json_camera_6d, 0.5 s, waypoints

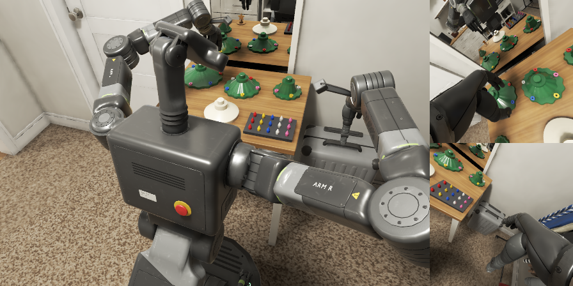R 362 -45 809, 6 71 70, 40 -66 63, 96, tips 15 -12 123, 21 106 124, 4 106 125, -13 107 122, -28 104 102. L 2 -384 1231, 7 72 70, -30 68 -67, 51, tips 15 -14 124, 24 -80 125, 6 -80 125, -10 -40 66, -21 -39 60. Base. Camera 1596, -7 -71 -70
{"right": {"position": [0.362, -0.045, 0.809], "rotation": [-0.912, -0.245, 0.329, 0.405, -0.662, 0.631], "gripper": 0.096, "thumb": [0.015, -0.012, 0.123], "index": [0.021, 0.106, 0.124], "middle": [0.004, 0.106, 0.125], "ring": [-0.013, 0.107, 0.122], "little": [-0.028, 0.104, 0.102]}, "left": {"position": [0.002, -0.384, 1.231], "rotation": [0.951, 0.166, -0.261, -0.302, 0.679, -0.669], "gripper": 0.051, "thumb": [0.015, -0.014, 0.124], "index": [0.024, -0.080, 0.125], "middle": [0.006, -0.080, 0.125], "ring": [-0.010, -0.040, 0.066], "little": [-0.021, -0.039, 0.060]}, "base": [0.000, 0.000, 0.000]}

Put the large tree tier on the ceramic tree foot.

{"right": {"position": [0.362, -0.045, 0.809], "rotation": [-0.912, -0.244, 0.330, 0.405, -0.662, 0.631], "gripper": 0.096, "thumb": [0.015, -0.012, 0.123], "index": [0.021, 0.106, 0.124], "middle": [0.004, 0.106, 0.125], "ring": [-0.013, 0.107, 0.122], "little": [-0.028, 0.104, 0.102]}, "left": {"position": [-0.070, -0.415, 1.387], "rotation": [0.970, 0.116, -0.215, -0.235, 0.693, -0.682], "gripper": 0.052, "thumb": [0.015, -0.013, 0.124], "index": [0.024, -0.081, 0.125], "middle": [0.006, -0.080, 0.126], "ring": [-0.010, -0.040, 0.066], "little": [-0.021, -0.039, 0.059]}, "base": [0.000, 0.000, 0.000]}
